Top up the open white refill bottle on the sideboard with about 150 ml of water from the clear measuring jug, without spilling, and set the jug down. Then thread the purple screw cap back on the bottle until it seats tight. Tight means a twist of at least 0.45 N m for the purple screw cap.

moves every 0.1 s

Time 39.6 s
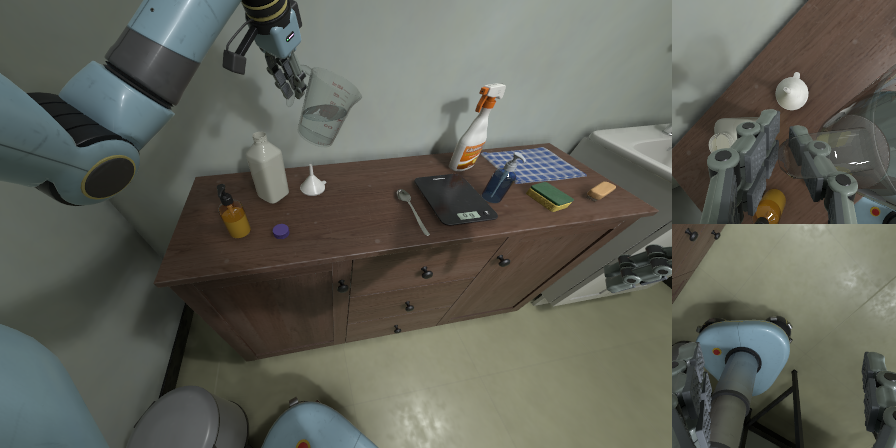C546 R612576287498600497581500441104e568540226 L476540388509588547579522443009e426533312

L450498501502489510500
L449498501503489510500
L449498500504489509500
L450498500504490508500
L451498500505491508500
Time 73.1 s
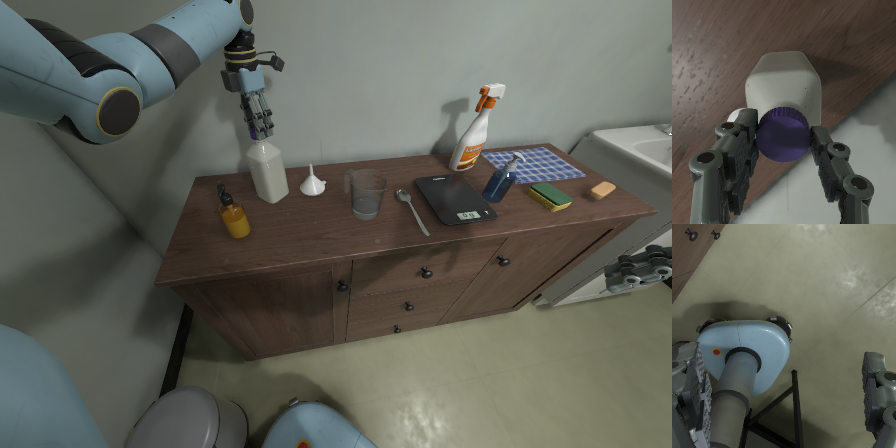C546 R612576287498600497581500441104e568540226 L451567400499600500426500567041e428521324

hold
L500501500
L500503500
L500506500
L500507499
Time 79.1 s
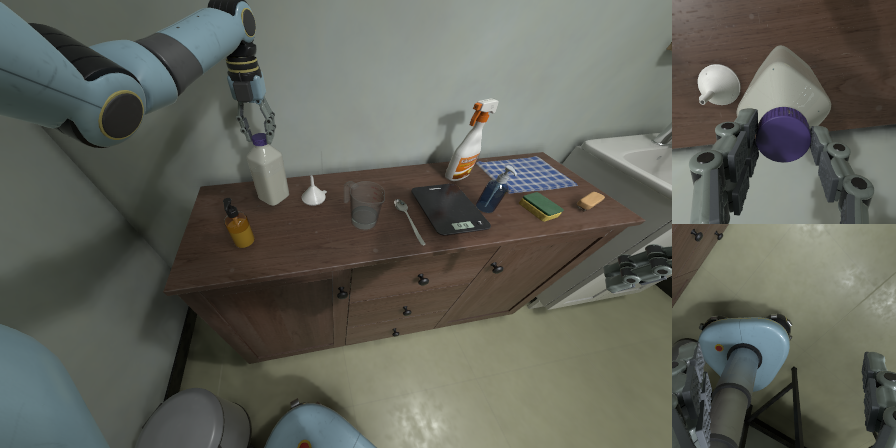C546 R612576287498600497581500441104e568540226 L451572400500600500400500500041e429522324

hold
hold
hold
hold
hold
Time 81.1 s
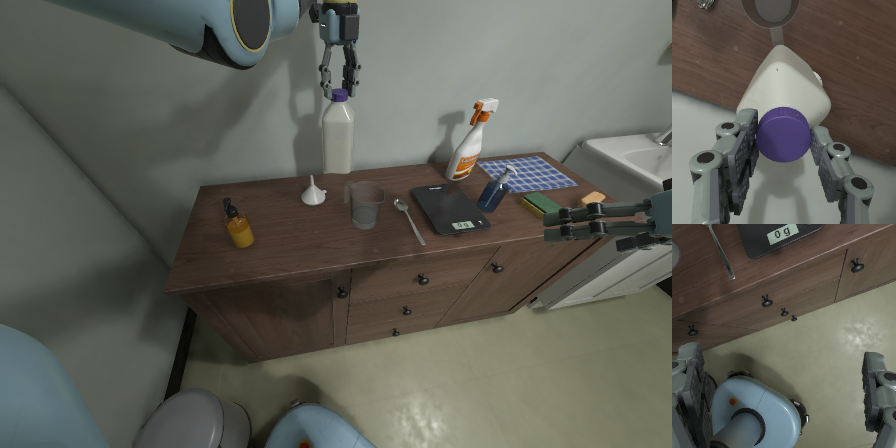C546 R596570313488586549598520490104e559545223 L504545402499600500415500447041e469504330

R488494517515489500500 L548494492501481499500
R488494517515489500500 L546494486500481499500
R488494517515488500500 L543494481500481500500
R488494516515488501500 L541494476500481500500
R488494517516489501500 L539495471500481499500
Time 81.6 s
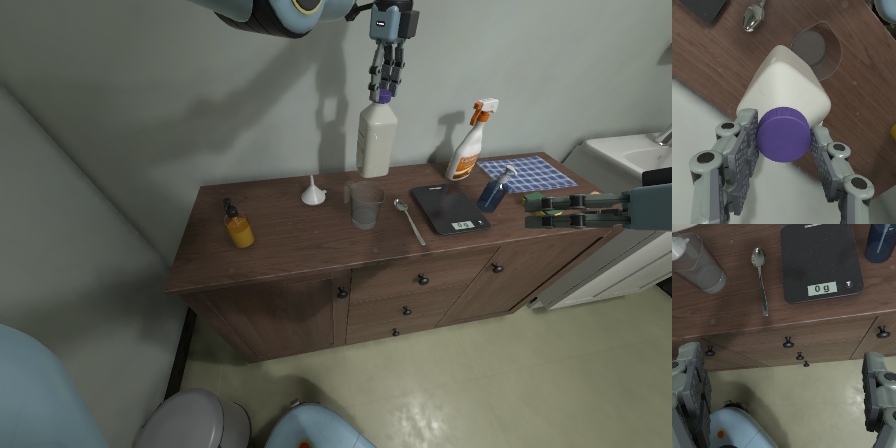C546 R590567322475571566597519516104e559545221 L527544393500600501438501422041e483498327

R488494517516489500500 L538496467500482499500
R487494517515488500500 L538495465499482500500
R487493518515488500500 L539494464499482500500
R487493519515489500500 L540495463499482500500
R486493520515489500500 L541495463500483500500
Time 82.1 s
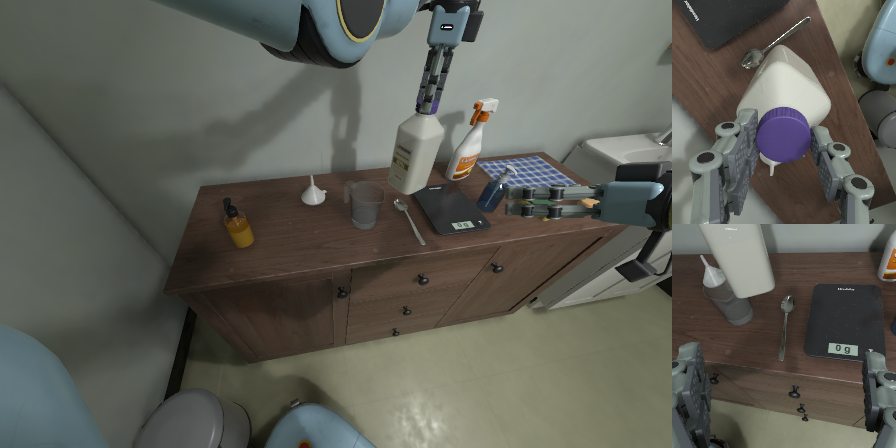C546 R583564333461552576591511539104e560544223 L547543375500600500467500406041e495502317

R484493520515488500500 L540494464500484500500
R484492521514489500500 L536494467500487499500
R485492520512491500500 L531495471500491499500
R487494517509493500500 L523496478500494499500
R489496512506495500500 L516496484500496500500
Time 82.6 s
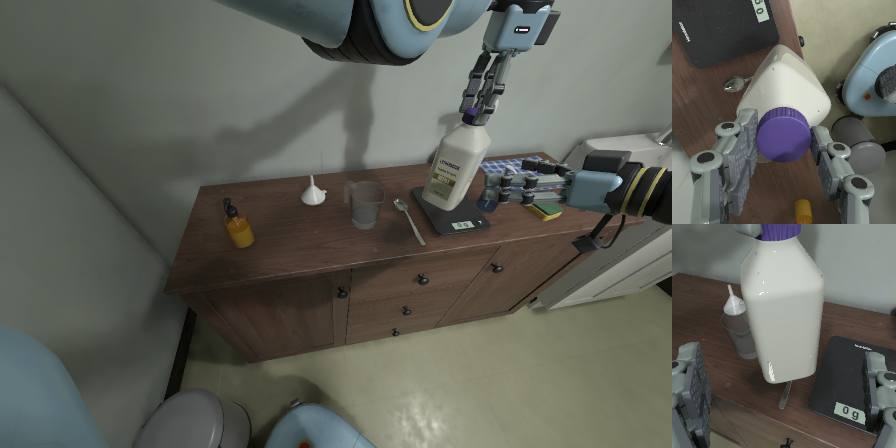C546 R576561343448536578583501556104e562539231 L563541361500600501485501401041e505499308

R494497507 L508496492
L503497496500499500500
R499499499500500500500
hold
hold
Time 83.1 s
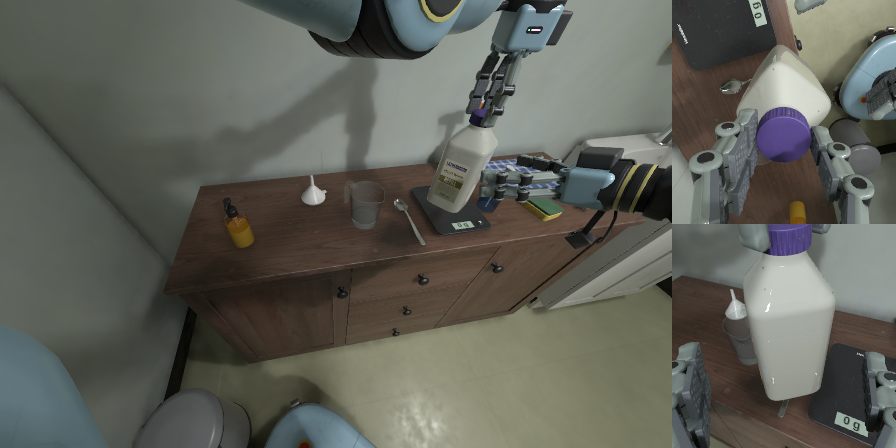C546 R575561344447534577582500557104e562538232 L565541359500600501486501401041e506498306

hold
hold
R499499498 L499497499
hold
L499497499
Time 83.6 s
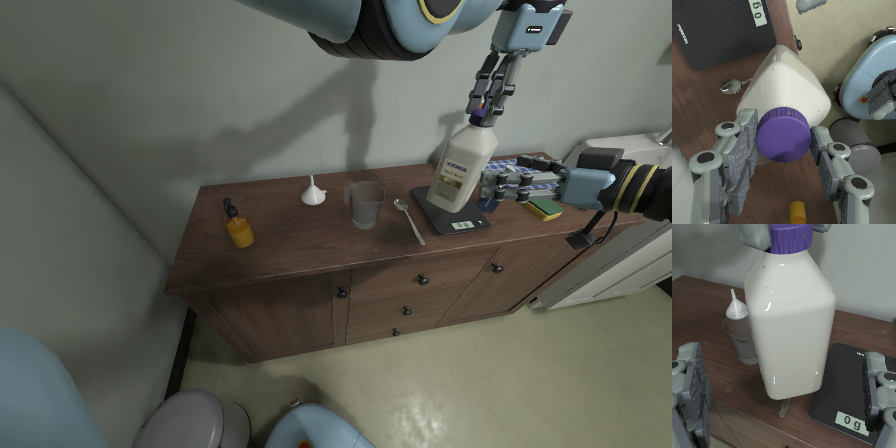C546 R575561344447534577582500557104e562539232 L565541359500600501486501401041e506498306

hold
hold
R497500505
R494501511499499499500
R490504518496497497500
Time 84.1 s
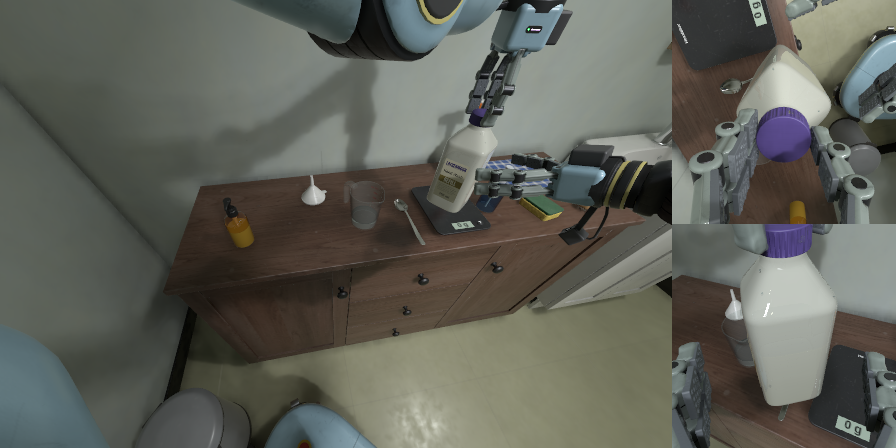C546 R574561346447535577582500557104e562537234 L565541359500600501486501401041e506499307

R487506522494496495500
R483508525496497496500
R482510525498499497500
R483510522
R486509518
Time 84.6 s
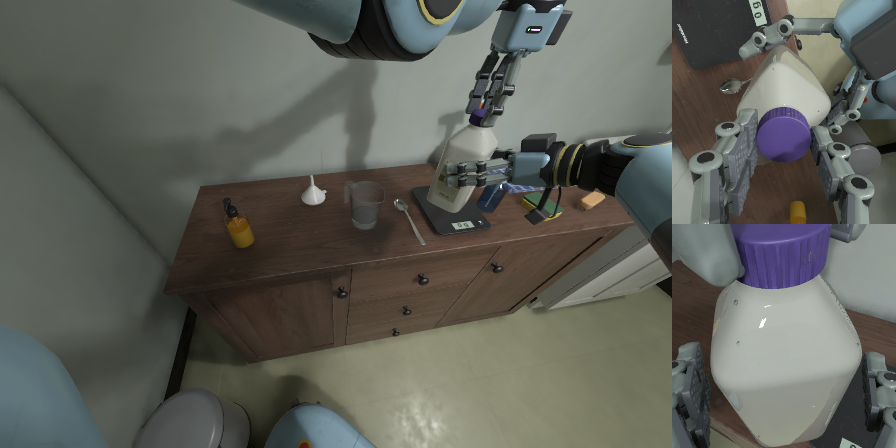C546 R566566360445542572580499561104e563526247 L565541359500600501486501401041e506499306

R489507513
R493505509
R496502504
hold
hold
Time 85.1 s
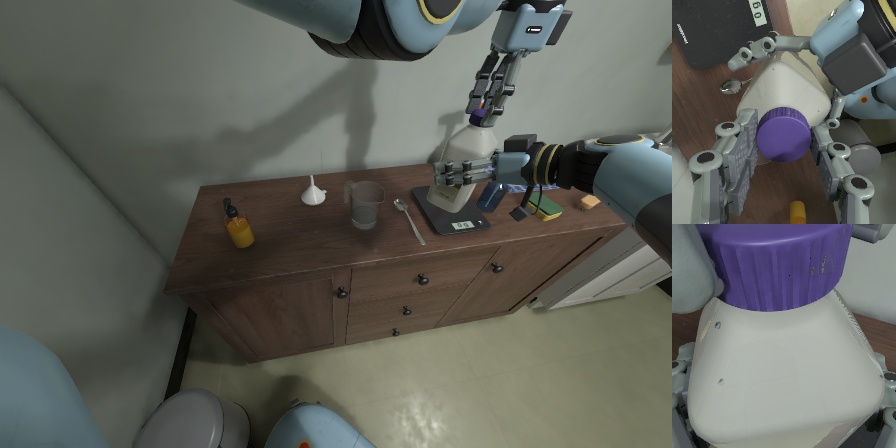C546 R563568363446542573580499560104e563520252 L565541359500600500486501401041e506498306

R500499499
hold
R500499499500500500466
hold
hold
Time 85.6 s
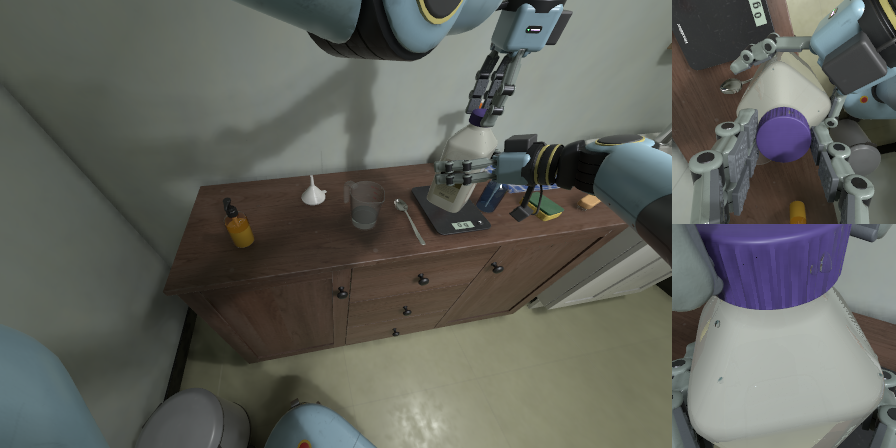C546 R563568363446542572580499560098e563521252 L565541359500600501486501401041e506498306

hold
hold
hold
hold
hold
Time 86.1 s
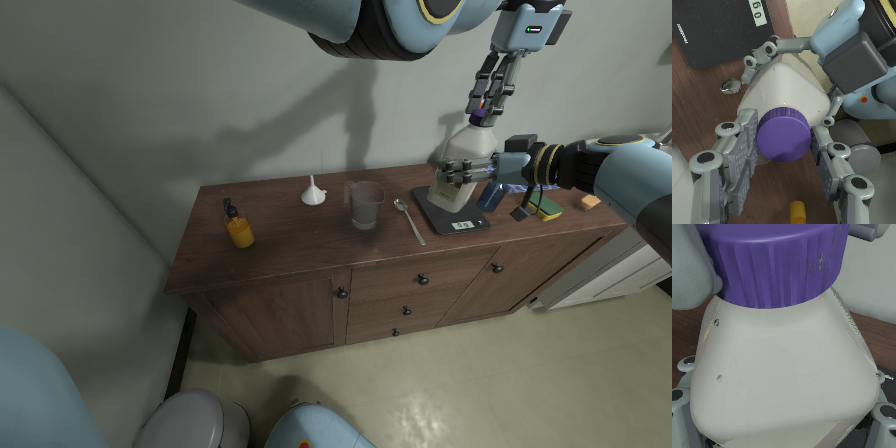C546 R563568363446542572580499560080e563520252 L565541359500600500486500401041e506498306

L500497499500513500500
L499497499500526500500
L499497499500529500500
L499497499500523500500
L500497499500514500500
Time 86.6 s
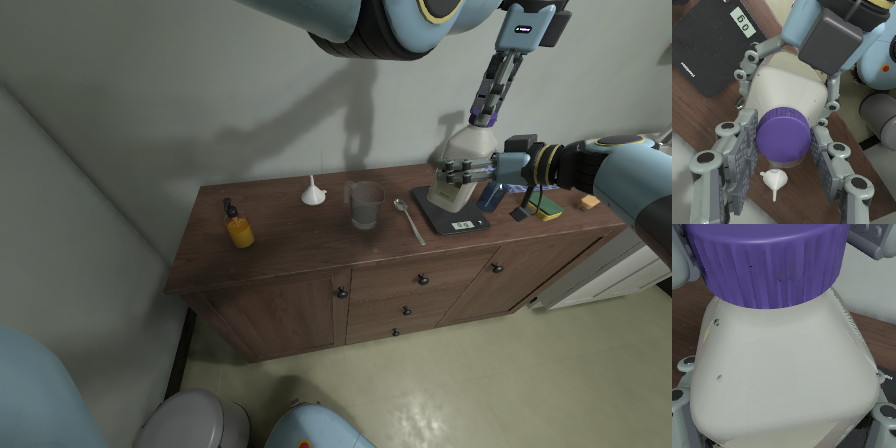C546 R563568363446542573580499560080e563521251 L565541359500600501451501413041e506498306

hold
hold
R499499499
L499497498500502500500
L499497498500511500500
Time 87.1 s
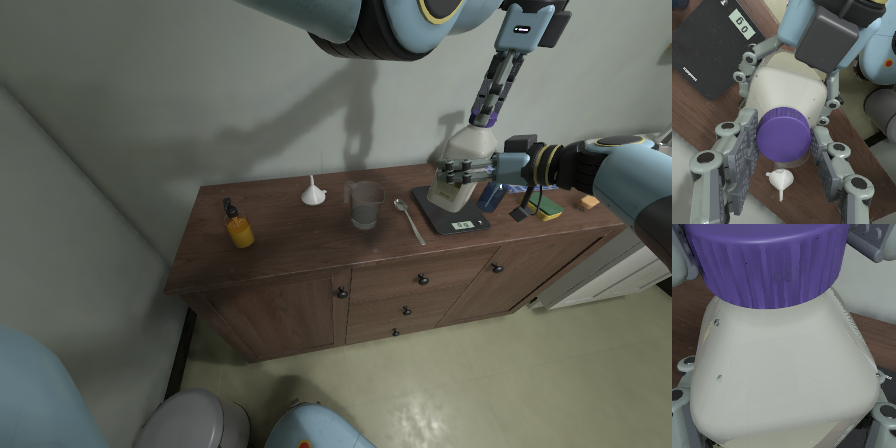C546 R563569363446542573580499560080e563521251 L565541359500600501448501415041e506498306

L499497498500520500500
L499497498499523500500
L499497498499520500500
L499497498499513500500
hold
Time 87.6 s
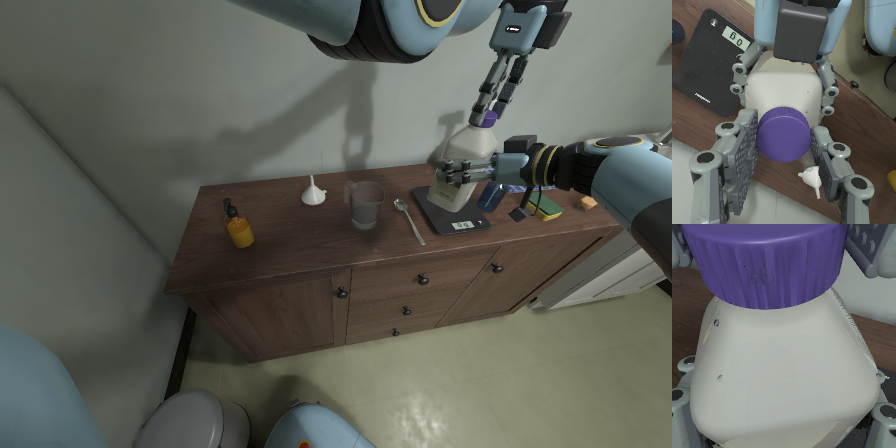C546 R564569363448542574581498558080e562522251 L565541359501600501427501432041e506499306

hold
R499499499500500500500
hold
hold
hold
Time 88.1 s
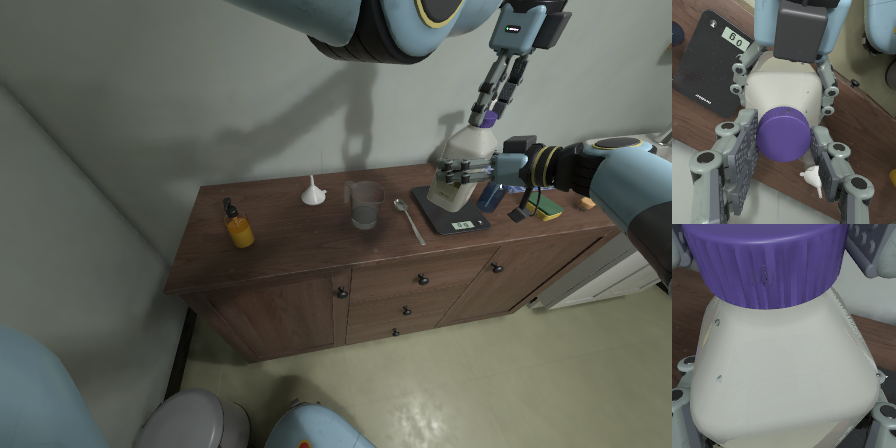C546 R564569363449542575582498557080e561523250 L565541359501600501426501433041e506499306

R500499499500500500500
hold
R499499499
hold
R499499499500499500517
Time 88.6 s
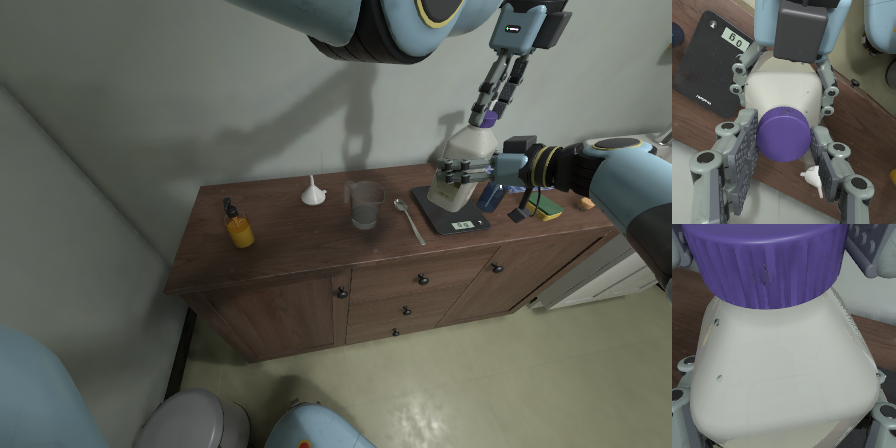C546 R564568363449542575582498557080e561524250 L565541359501600501426501433041e506499306

hold
L500497499500499500500
L500497500500498500500
hold
L499497499
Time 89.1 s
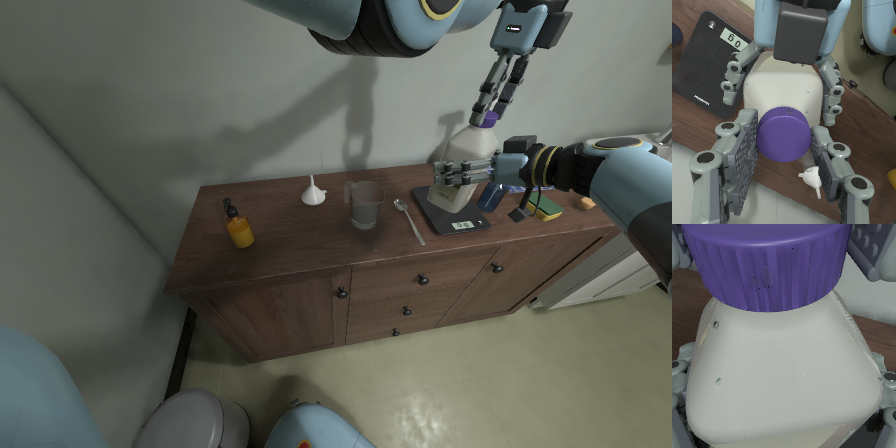C546 R564568363449542575582498557104e561523250 L565541359500600500426500433041e506498307

hold
hold
R500499499
R503496494499497501500
R506493488498496501500 L499497500
